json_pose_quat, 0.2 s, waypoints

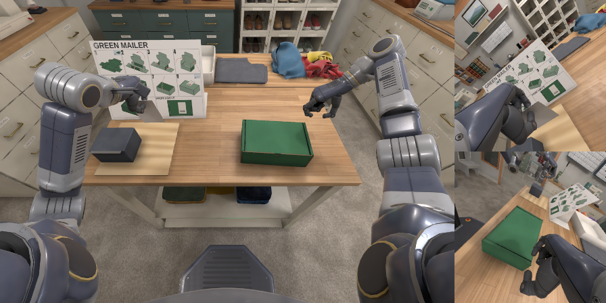R 558 -317 121, -17 2 -98, 10 99 0, 19, tips 17 23 106, 17 71 107, 6 44 74, -10 40 66, -21 39 60. L 532 259 195, 26 0 -97, -97 -2 -26, 0, tips 18 -38 107, 20 -49 107, 6 -45 63, -10 -42 56, -22 -41 51. Base. Head 0 54. Camera 107 0 543, 58 0 -81, 0 -100 0
{"right": {"position": [0.558, -0.317, 0.121], "rotation": [0.087, -0.050, -0.995, -0.005], "gripper": 0.019, "thumb": [0.017, 0.023, 0.106], "index": [0.017, 0.071, 0.107], "middle": [0.006, 0.044, 0.074], "ring": [-0.010, 0.040, 0.066], "little": [-0.021, 0.039, 0.060]}, "left": {"position": [0.532, 0.259, 0.195], "rotation": [0.092, -0.707, 0.695, -0.091], "gripper": 0.000, "thumb": [0.018, -0.038, 0.107], "index": [0.020, -0.049, 0.107], "middle": [0.006, -0.045, 0.063], "ring": [-0.010, -0.042, 0.056], "little": [-0.022, -0.041, 0.051]}, "base": [0.000, 0.000, 0.000], "head": [0.001, 0.944]}

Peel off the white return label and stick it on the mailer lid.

{"right": {"position": [0.558, -0.317, 0.120]}, "left": {"position": [0.533, 0.205, 0.195], "rotation": [0.096, -0.703, 0.697, -0.099], "thumb": [0.021, -0.060, 0.090], "index": [0.024, -0.031, 0.091], "ring": [-0.011, -0.042, 0.057], "little": [-0.021, -0.041, 0.051]}, "head": [-0.001, 0.943]}
